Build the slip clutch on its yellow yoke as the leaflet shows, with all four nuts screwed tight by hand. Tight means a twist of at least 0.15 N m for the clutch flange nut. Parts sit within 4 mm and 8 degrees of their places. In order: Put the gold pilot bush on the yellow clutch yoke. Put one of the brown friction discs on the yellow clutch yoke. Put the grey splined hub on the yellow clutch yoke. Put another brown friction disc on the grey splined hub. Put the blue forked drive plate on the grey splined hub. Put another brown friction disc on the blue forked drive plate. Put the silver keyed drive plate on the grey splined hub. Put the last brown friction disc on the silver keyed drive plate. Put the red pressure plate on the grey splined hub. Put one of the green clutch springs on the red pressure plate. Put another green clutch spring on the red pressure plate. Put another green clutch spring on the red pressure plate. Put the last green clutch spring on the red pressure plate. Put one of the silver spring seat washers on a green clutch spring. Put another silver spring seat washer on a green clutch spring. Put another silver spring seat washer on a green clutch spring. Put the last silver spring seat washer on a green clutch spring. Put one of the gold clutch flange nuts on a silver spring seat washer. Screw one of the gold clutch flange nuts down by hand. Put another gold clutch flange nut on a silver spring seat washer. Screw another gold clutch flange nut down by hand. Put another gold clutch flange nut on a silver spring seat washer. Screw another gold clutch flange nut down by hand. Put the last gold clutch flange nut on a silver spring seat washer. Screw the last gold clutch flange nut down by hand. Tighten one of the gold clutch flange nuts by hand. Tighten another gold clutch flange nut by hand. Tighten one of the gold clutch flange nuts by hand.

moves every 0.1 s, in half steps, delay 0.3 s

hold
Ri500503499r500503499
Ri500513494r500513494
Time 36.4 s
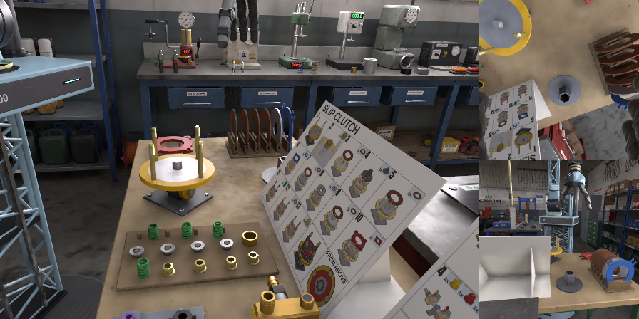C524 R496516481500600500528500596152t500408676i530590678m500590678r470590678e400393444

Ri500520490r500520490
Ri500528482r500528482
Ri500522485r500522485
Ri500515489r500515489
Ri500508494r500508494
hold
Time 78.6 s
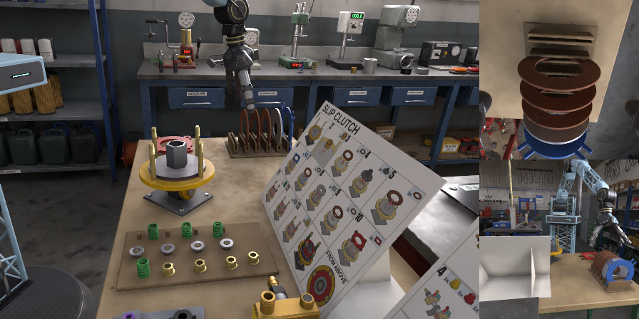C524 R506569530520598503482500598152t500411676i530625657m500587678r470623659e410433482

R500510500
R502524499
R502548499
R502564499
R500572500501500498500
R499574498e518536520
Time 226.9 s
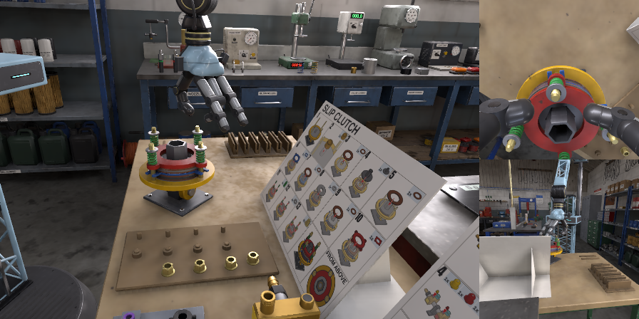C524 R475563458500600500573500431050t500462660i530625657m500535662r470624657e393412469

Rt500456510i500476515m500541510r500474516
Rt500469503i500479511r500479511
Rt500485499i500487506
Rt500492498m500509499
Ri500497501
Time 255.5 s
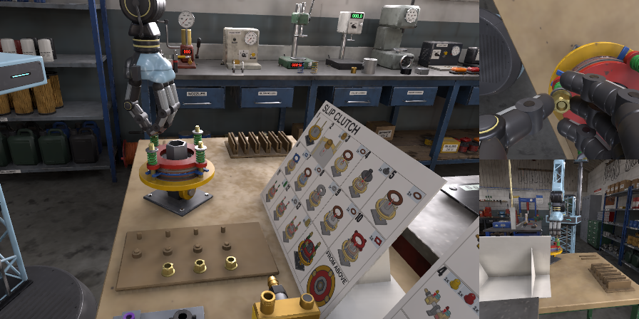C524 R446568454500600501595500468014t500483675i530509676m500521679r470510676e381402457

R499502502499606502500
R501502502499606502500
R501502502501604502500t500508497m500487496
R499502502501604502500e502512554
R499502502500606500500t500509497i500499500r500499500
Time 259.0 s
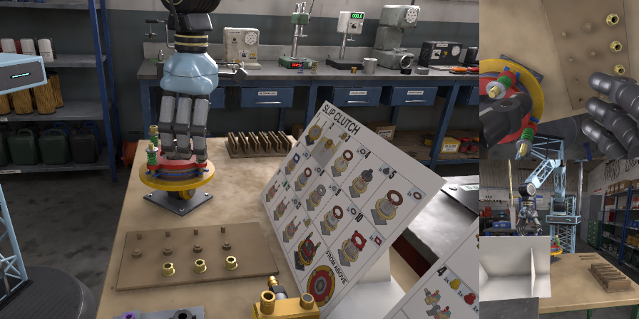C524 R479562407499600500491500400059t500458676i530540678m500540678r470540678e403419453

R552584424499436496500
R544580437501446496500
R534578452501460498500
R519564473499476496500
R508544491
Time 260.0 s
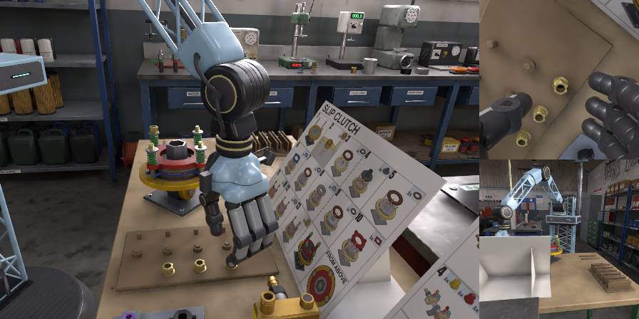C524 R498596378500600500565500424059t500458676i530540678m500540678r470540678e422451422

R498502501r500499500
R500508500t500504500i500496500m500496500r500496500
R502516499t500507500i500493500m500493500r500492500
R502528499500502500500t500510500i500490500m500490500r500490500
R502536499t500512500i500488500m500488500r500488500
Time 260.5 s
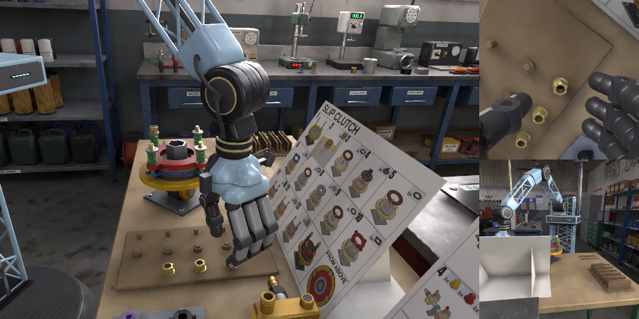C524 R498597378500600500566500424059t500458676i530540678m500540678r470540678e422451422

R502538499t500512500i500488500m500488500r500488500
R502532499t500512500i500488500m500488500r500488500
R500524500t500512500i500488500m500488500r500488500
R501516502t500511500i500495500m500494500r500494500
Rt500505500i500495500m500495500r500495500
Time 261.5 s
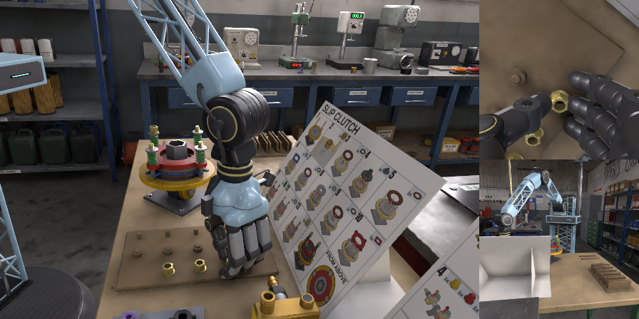C524 R498607378500600500565500424016t500480676i530517678m500519679r470515678e425459421

R500476500m500485495
R499452502500494500500m500482494
R497436509500484500500i500499500m500481493r500499500
R492430521500460500500t500509497m500481494
R489434533500438500500t500508497i500501500m500482494
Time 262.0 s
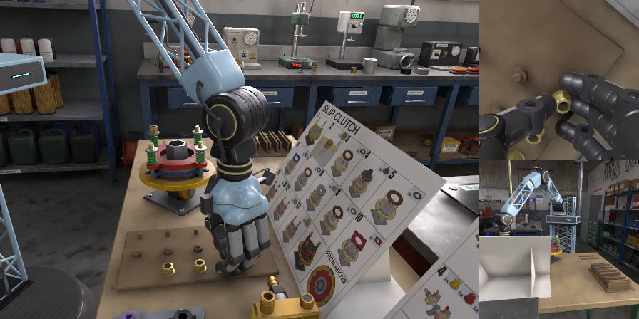C524 R498605378500600500565500424013t500486674i530507674m500522679r470506675e425457421

R485438542500416500500t500507497i500501501m500483494r500501500e466440504
R481442549500402500500t500507497i500502501m500486495r500502501e463442501
R481446554500394500500t500506498e458444494
R481446554500394500500m500484495e457450488
R481444554501394502500i500501501e458452485
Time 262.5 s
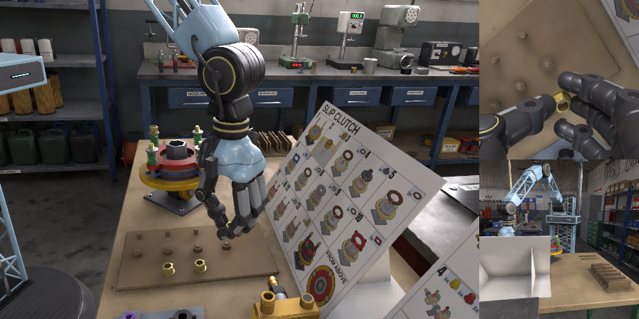C524 R496589384501600500590499457013t500485674i530507675m500521679r470505675e417443422

R481444554501394502500t500506498
R481446554501396502500t500506498m500486495
R480448552500396500500t500505498i500501500m500488496r500501501
R481446554500394500500
R481446554501394502500t500504498m500489496
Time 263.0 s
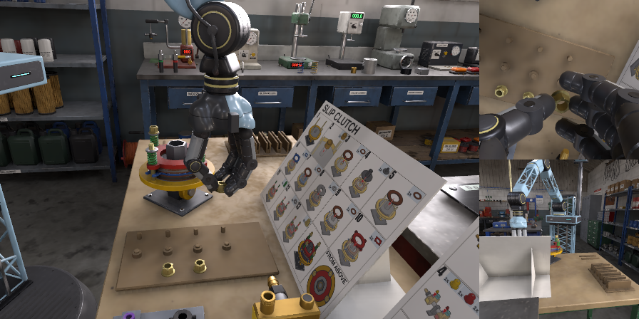C524 R491575398501600500587500550013t500484675i530509676m500520679r470507675e406429420

R479454556501396502500m500487495r500501500
R479462561501396502500
R476472566501394502500t500506499
R476480568500396500500t500508498i500499500m500487496r500499500
R477490563502406499500t500509497
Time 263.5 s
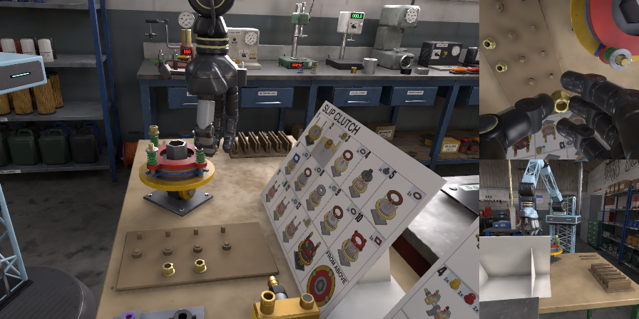C524 R486561413501600499510500599014t500482675i530510676m500520679r470508676e395420416

R481498554501422502500
R488504535501446502500t500508497m500488496
R494506523500470500500t500506498i500501500m500489496r500501500
R497504509502488499500t500505498
Ri500501501
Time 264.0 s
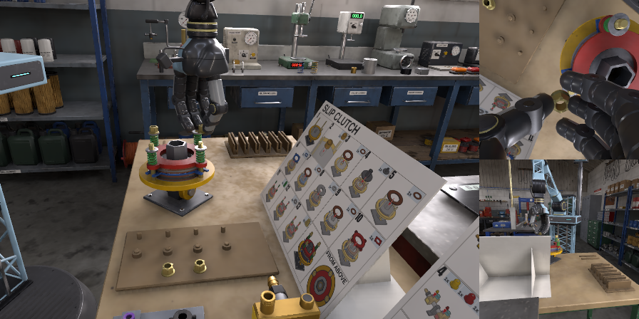C524 R480557429500600499431501572014t500482676i530509676m500519679r470508676e390417413

Rt500504499i500501501
Rm500488496
R500502500t500505498
R498506501
R498510499t500505498m500490497r500501501
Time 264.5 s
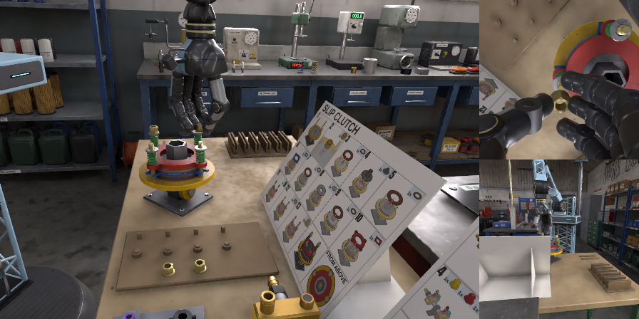C524 R480558432501600500421500561014t500482676i530510677m500519679r470509676e390417412

R498516499
R498520501m500490496
R498524501
R500522500
R500520500
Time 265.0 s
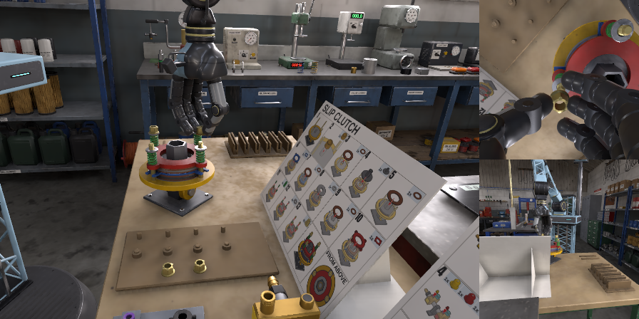C524 R479560432501600500421500562014t500481676i530511677m500519679r470509677e391418412

R500518500
R500514500
R500508500
hold
hold
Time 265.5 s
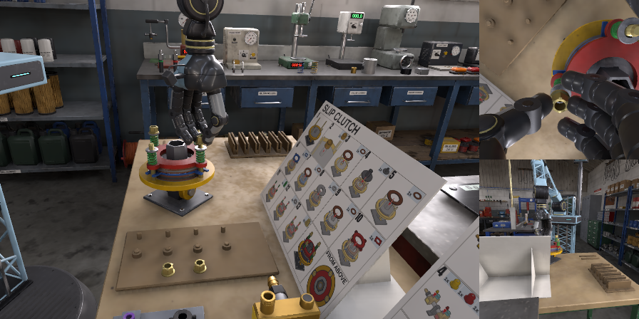C524 R479565432500600500421500562014t500481676i530511677m500519679r470510677e393420411

R502500499500522500500
R501500498501550502500
R499500498499576502500
R499500498498594501500
R499500496498604501500
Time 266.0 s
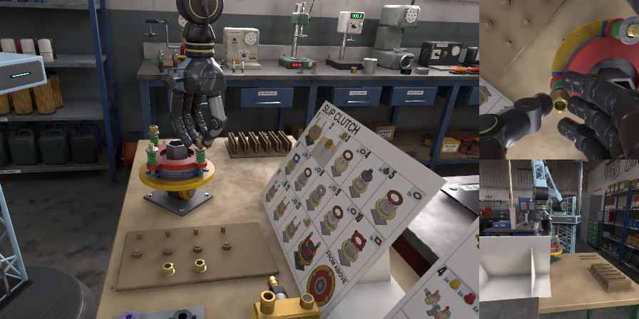C524 R479567432500600500425500566014t500481676i530511677m500519679r470510677e394421412

R499500496500606500500
R499500496500606500500
R498500499498604501500
R498500499498604501500
R498500499498604501500
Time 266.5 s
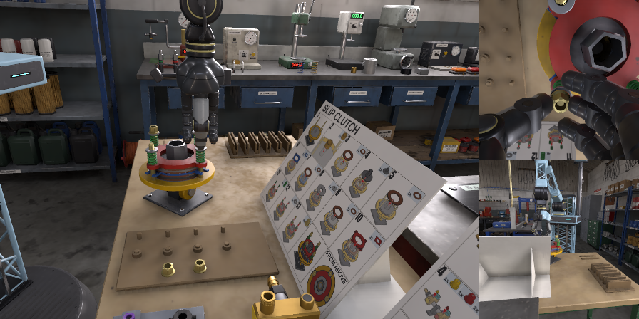C524 R479567431499600500497500600014t500481676i530511677m500519679r470510677e395418423

R496500499498606501500
R496502501498606501500
R498502501500604500500m500489497
R498502501500604500500
R498502501498604501500
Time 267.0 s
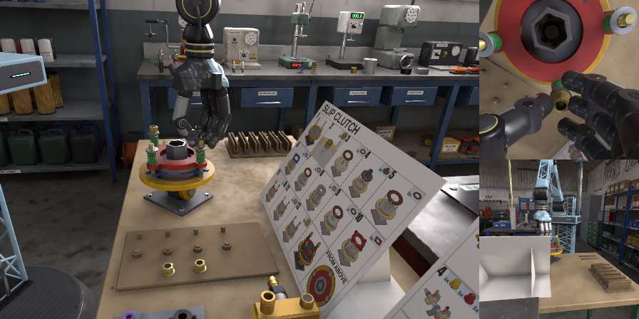C524 R478567431499600500579500561014t500482676i530511677m500519679r470510677e397415435

R497502503498604501500
R499502502498604501500
R499502502501606502500
R499502502501606502500
R499502502498604501500e509512558
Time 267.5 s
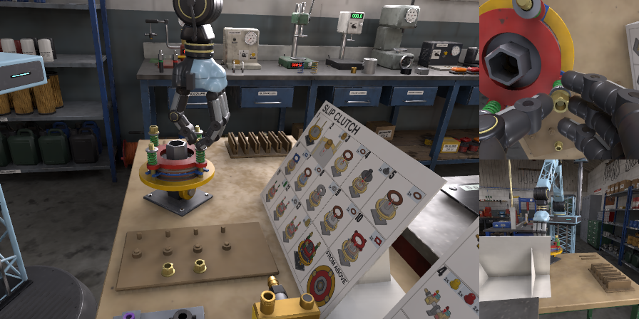C524 R478567432500600500596500471014t500482676i530511677m500519679r470510677e398415448

R499502502498604501500
R501502504499604502500
R501504502501604502500
R501504502500604500500
R501502502498604501500
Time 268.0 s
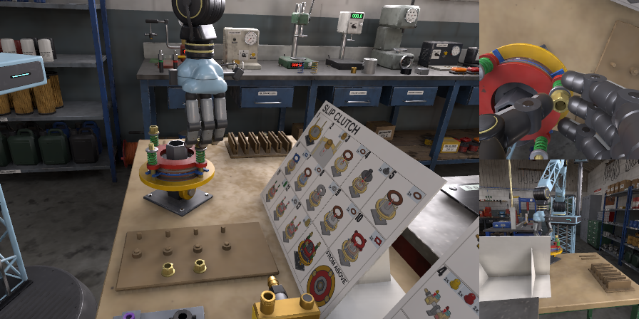C524 R479566432500600500532500405014t500481676i530511677m500519679r470510677e400417461

R501504502499602502500
R502504501499602502500
R501504502498600501500
R501504502498600501500
R500504500500588500500
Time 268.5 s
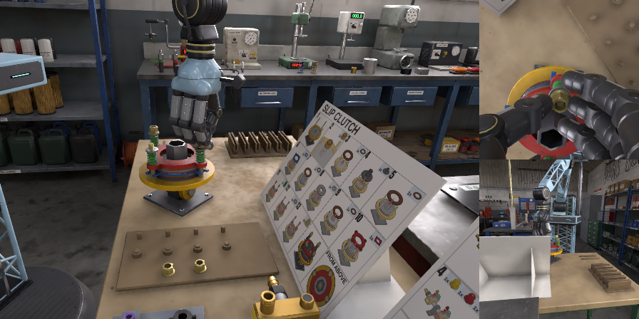C524 R479567432500600500443500418014t500481676i530511677m500519679r470510677e402421473

R502504499500552500500
R500504500500518500500e505510515
hold
R501504502
R500500500500500500500
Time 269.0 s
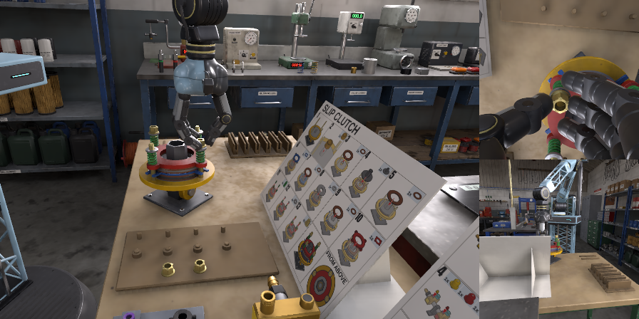C524 R479566432500600500402500481014t500481676i530511677m500519679r470510677e404426483

hold
hold
hold
R500500500500500500500
hold
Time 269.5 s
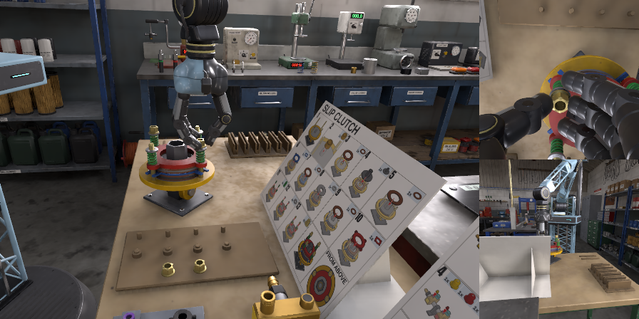C524 R479566432500600500401500483014t500481676i530511677m500519679r470510677e404426485

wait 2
R501502502500492500500t500504499m500491497
R501504502500484500500t500502500m500496499
R499504502500480500500t500499500m500501500
R497504503502474499500i500501500r500501500
R497502503502448499500t500499500i500502500m500501500r500502500
R498500499500420500500t500499500m500501500
